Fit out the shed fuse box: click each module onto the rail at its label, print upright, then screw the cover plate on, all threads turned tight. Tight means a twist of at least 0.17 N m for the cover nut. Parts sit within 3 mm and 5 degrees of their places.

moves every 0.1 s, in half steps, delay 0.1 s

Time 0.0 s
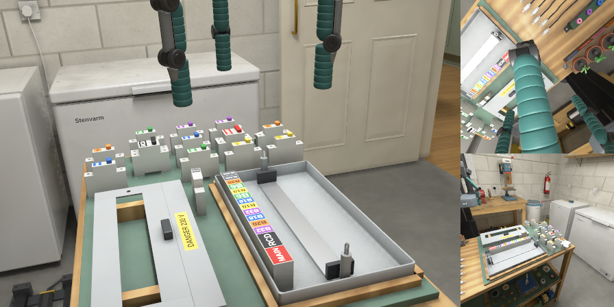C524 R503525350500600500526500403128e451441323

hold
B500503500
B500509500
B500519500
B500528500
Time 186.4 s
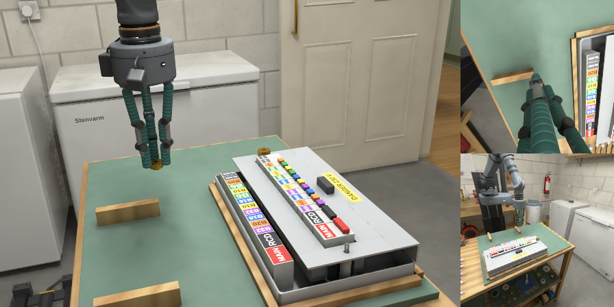C524 R469575422500600500573500568022e446452397

R583500436500536500500
R583500436500536498500
R581500435498536498500
R581500435498534498500
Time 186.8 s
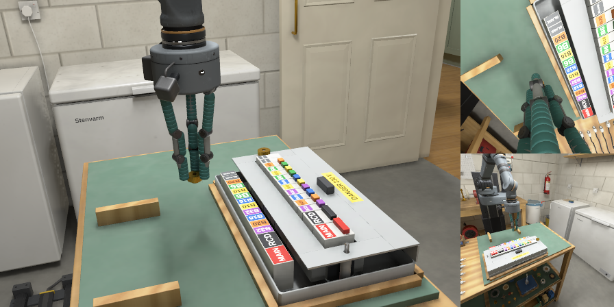C524 R487575408499600500589500545022e456456387

R583500436498534498500
R583500436500534500500
R582498438500536500500
R583500436500536498500
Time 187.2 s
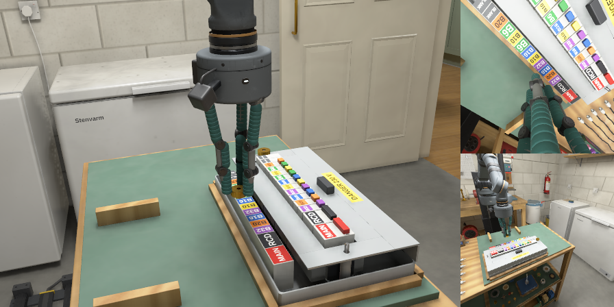C524 R505575393499600500598501520022e465462378

R583500436498534498500
R583500436498534498500
R582500438498536498500
R582500440500534498500
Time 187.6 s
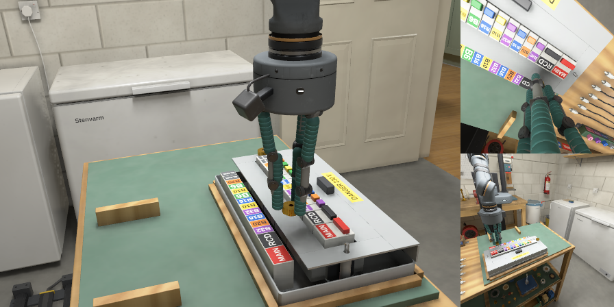C524 R523575379498600500600501493022e474473371

R566508451500526498500
R548514467499518496500
R527510484499510496500
hold
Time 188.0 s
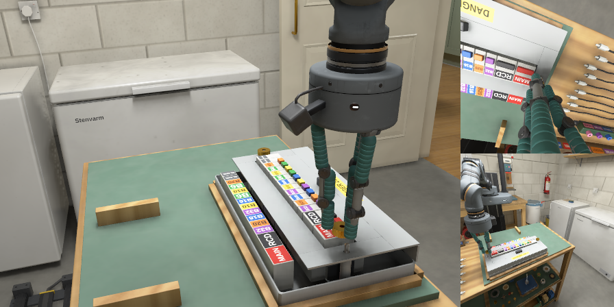C524 R535577370499600500597501475022e480484367

hold
hold
hold
R498504500
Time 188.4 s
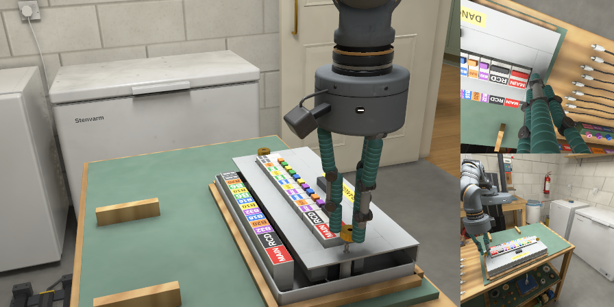C524 R536577370500600500597500475022e480483367

R494508497
R494510497
R498510500
R500510500
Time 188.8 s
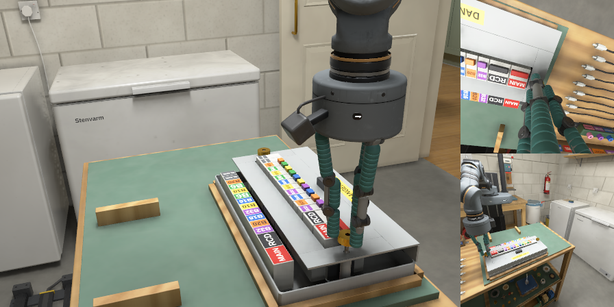C524 R535579369500600500597500475022e480483366

R500512500
R500512500
R500510500
hold
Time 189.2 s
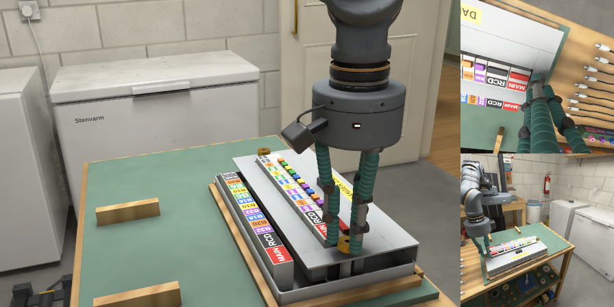C524 R535581369500600500597500475022e480485367

hold
R500502500500544500500
R500502500500588500500
R500500500500604500500
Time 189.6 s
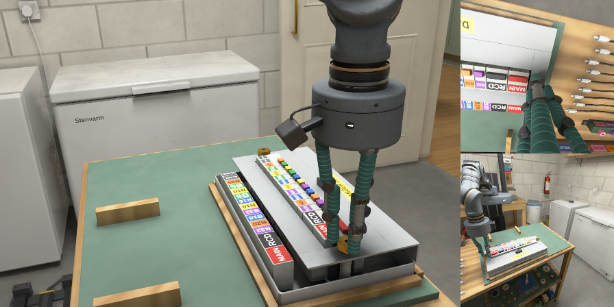C524 R535581369500600500584500446022e480484367

R500502500500598500510
R500500500500560500506
R500500500500520500500
hold
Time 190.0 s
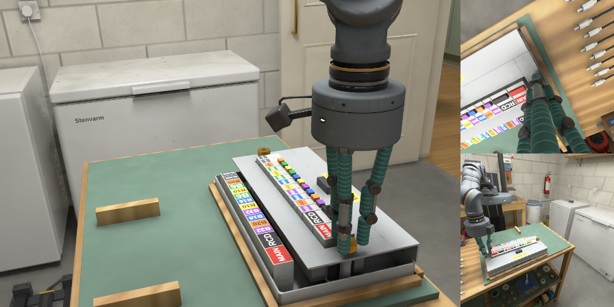C524 R535581369500600500550500414022e480484368

hold
hold
hold
R500492500
R500484500500500500472
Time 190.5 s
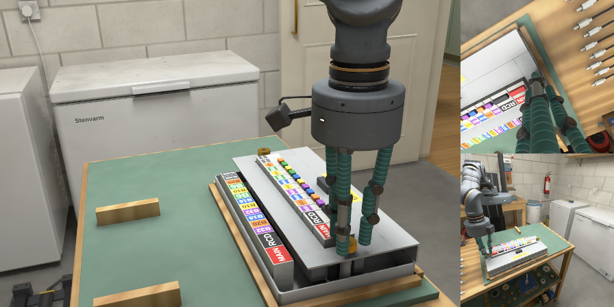C524 R535581369500600500551500414028e480484368

R500486498493500495500
R501492496483500489500
R502496500479500489500
R502498500481500489500
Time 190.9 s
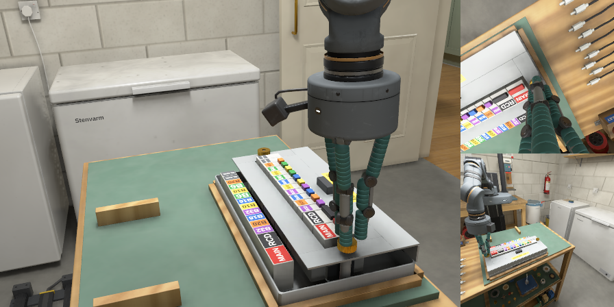C524 R535579368505600492550490414005e478478372

R502504500489500494500
R500508498
R500510498
R500512500
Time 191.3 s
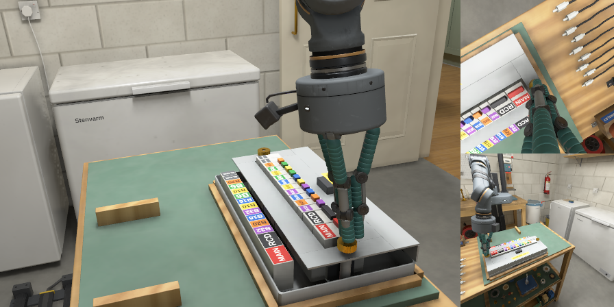C524 R535580368509599485550483415002e477478375

R500512500
R500512500
R500514500
hold
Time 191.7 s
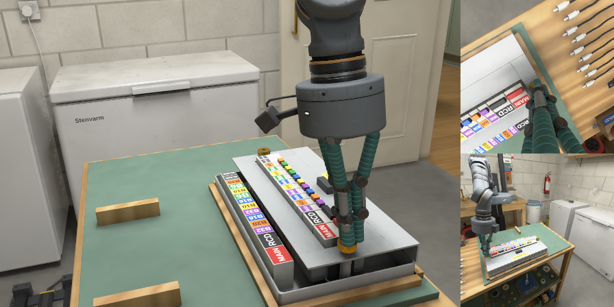C524 R535581368509599485550483415002e478478374

hold
R510512502
R520512499
R526512492
R519512481
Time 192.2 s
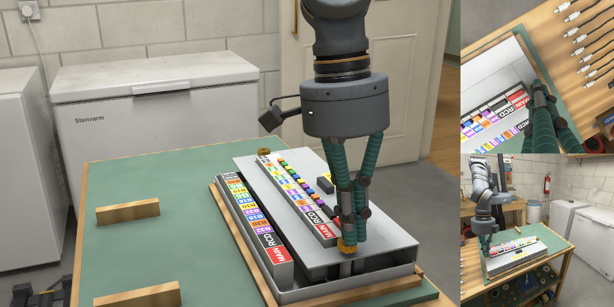C524 R537580368508599486550483415002e479482374

R508512473
R494512471
R482512475
R474512488
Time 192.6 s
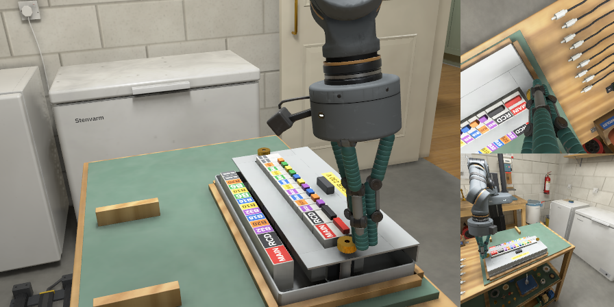C524 R538580365510599486550483415002e478480372

R473512502
R478512515
R490512523
R502512527
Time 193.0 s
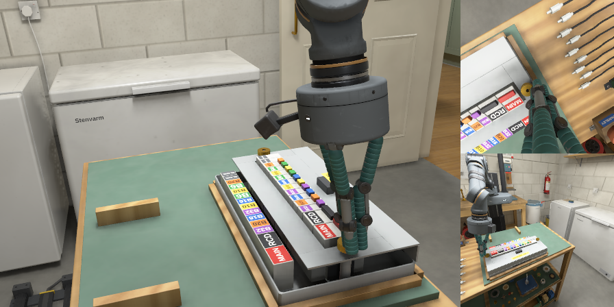C524 R535581365510598485549482415002e477477373

R515512521
R524512512500500500500
R525512498
R519512485
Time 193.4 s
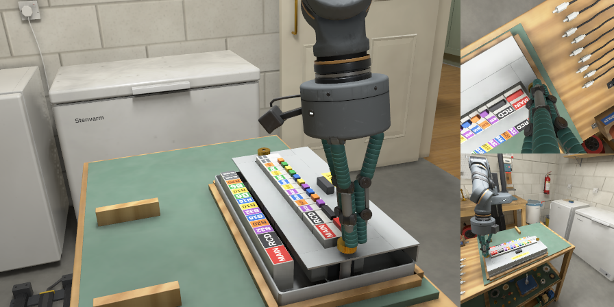C524 R537581368508599485550483415002e479482374

R508512477
R496512473
R483512477
R474512486
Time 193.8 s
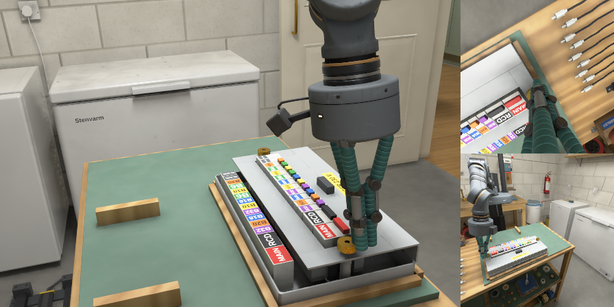C524 R538581365510598485550482415002e478480372

R472512500
R478512513
R490512523
R502512525
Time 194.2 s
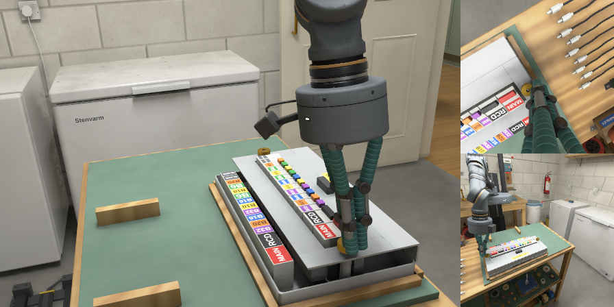C524 R535581365510598485549482415002e477477373

R515512521
R524512514
R525512498
R519512485
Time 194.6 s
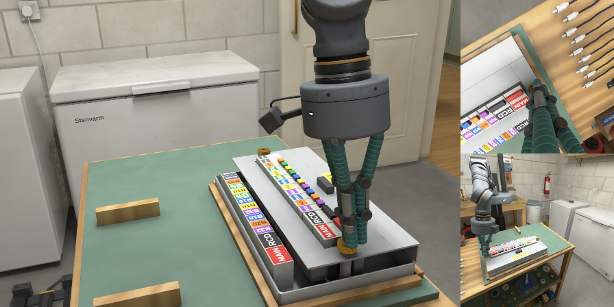C524 R537581368508599485550483415002e479482374

R508512477
R496512473
R484512475
R474512484
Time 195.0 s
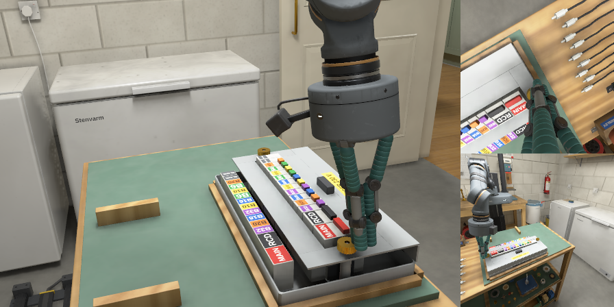C524 R538581365510598485550483415002e478480372

R472512500
R478512513
R490512523
R502512527
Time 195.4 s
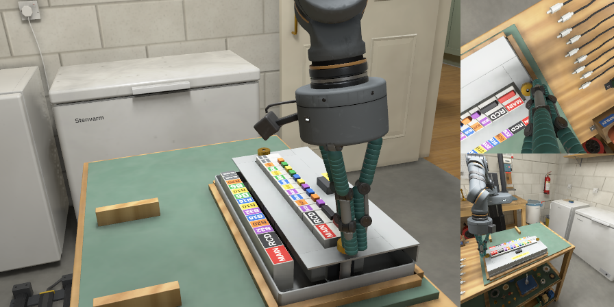C524 R535581365510598485549482415002e477477373

R515512521
R524512512
R525512498
R519512485
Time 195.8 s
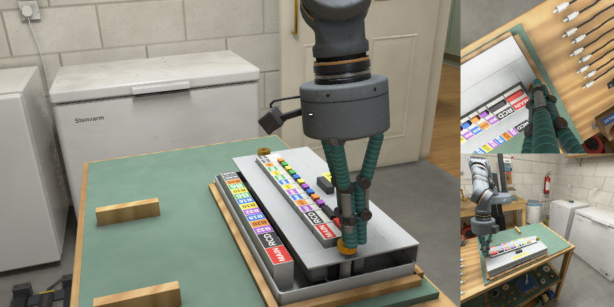C524 R537581368508599485550483415002e479482374

R508512477
R496512473
R484512475
R474512484
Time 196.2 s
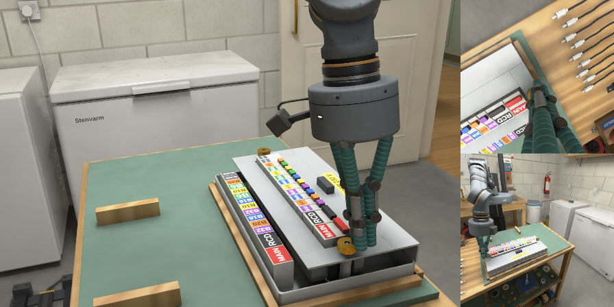C524 R538581365510598486550482415002e479480372

R472512500
R478512513
R488512523
R502512525
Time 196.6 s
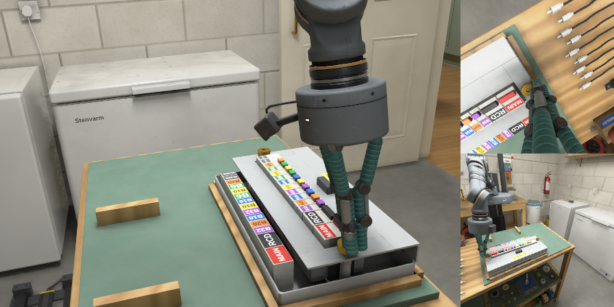C524 R535581365510598485549482415002e477477373

R515512521
R524512512
R524512500
R521512485
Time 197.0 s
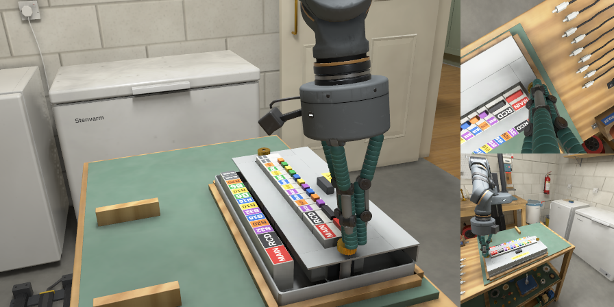C524 R537581368508599485550483415002e479482375

R508512477
R498512471
R486512476
R474512482
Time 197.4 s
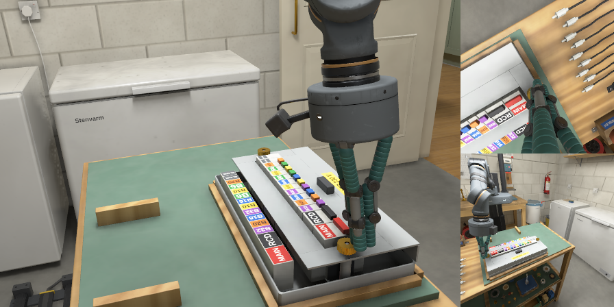C524 R538581366510599486550483415002e479480372

R472512496
R476514509
R487514520
R496514526
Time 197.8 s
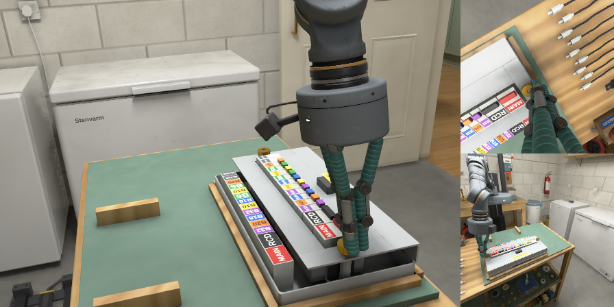C524 R535581365510598485549482415002e477477373

R500514524
hold
hold
R502494512504506501500
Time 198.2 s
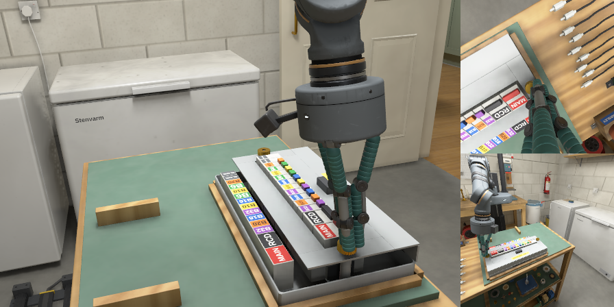C524 R535581367509598484549482415002e478478374

R502480512506518501536
R505480505510546500500
R501492492514572500500
R504500488516584500500
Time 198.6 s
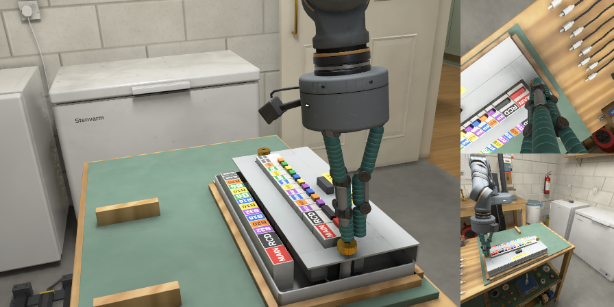C524 R535578369505599488527487405013e478480373

R507504493516584500500
R507506495514580500500
R505504497514570500507
R503502496508542501500
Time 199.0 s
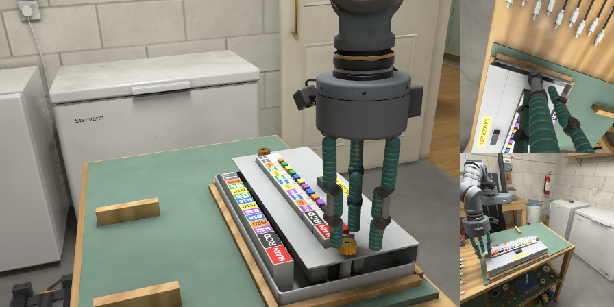C524 R536579367500600497466498406038e480485368

hold
R500510500
R500518502
R500520500
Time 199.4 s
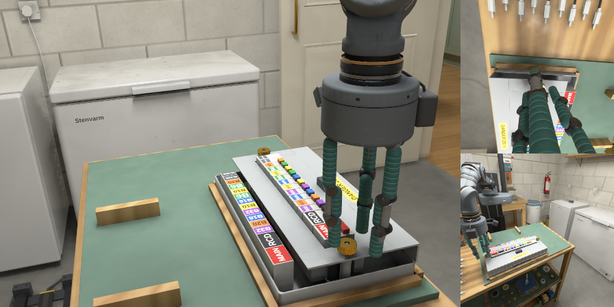C524 R536580366500600500455500411042e481487368

R500516500
R500510500
hold
hold
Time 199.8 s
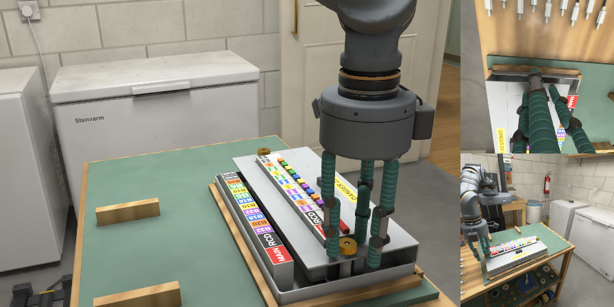C524 R537583366500600500455500411042e481488368

hold
R498500502500500500492
R497500504500500500476
hold
hold
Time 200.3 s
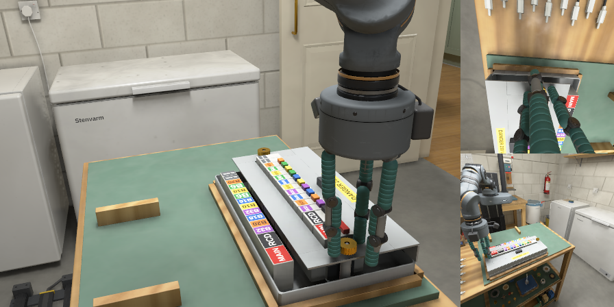C524 R536583367500600500455500411030e481487368

hold
hold
hold
R502500500500502498500
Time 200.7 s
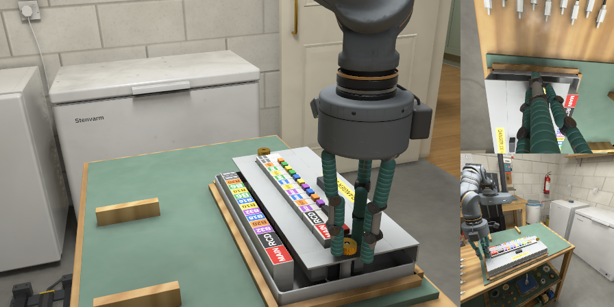C524 R536583367500600500455499411026e481487368

R500500498500514498500
R500500498500526500500
R498500498502528500500
R500500498500524500500
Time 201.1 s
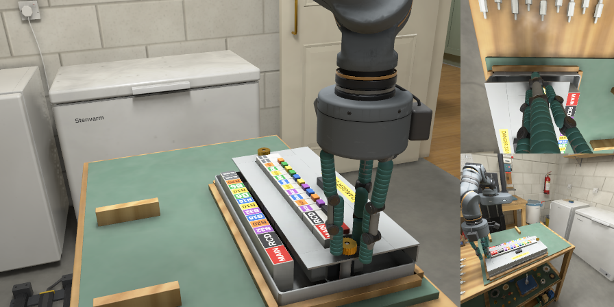C524 R536583367500600500445500417026e481487368

R500500498500514500500
hold
hold
hold
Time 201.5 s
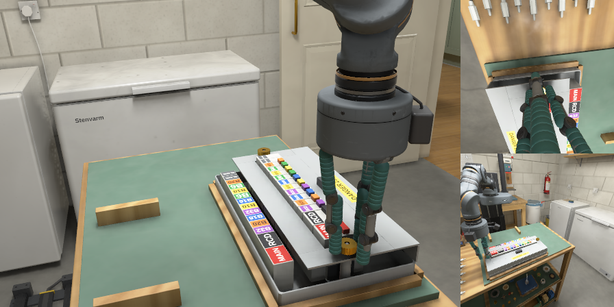C524 R536583367500600500438500421026e481487368

R500500500500516500500
R498500498500526500500
R500500500500518500500
R500500500
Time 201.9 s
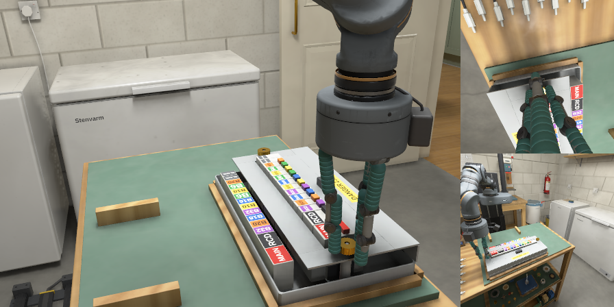C524 R535583366500600500430500429026e481487369

hold
hold
R500500500500502500510
R500496500500500500508
R498476500
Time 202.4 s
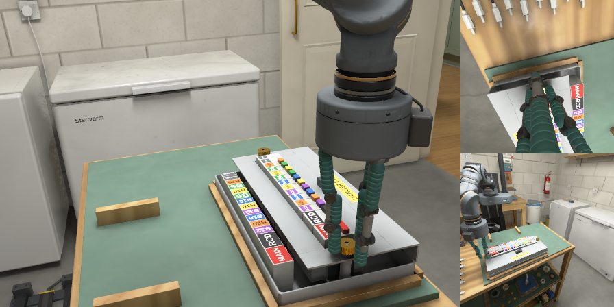C524 R535583366500600500429500429031e481486369

R496450499
R488424498
R479408495500500500525
R457410489
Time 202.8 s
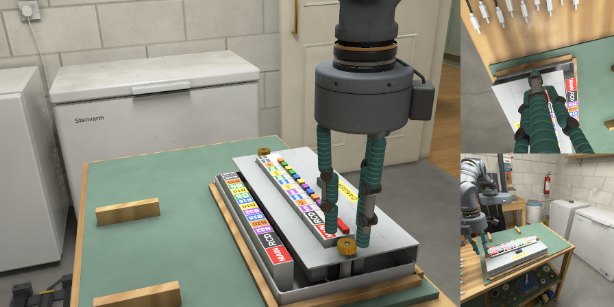C524 R534570366500600500430500429035e476476368

R438424484
R430450481
R436476484
R461494492
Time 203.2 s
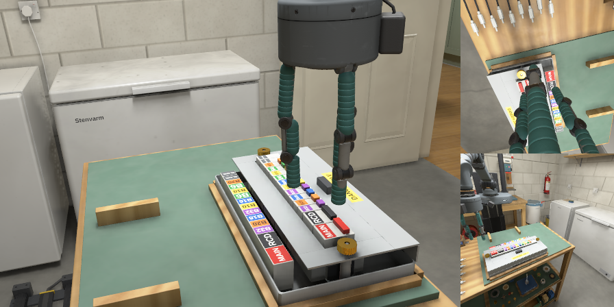C524 R521556363501600500430501429060e465459368

hold
hold
hold
hold
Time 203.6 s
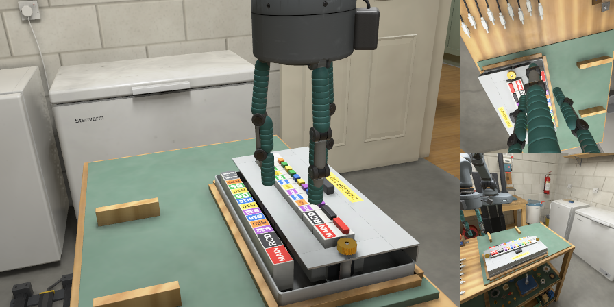C524 R518556362500600500430500429060e464458368

hold
R500500498
hold
hold
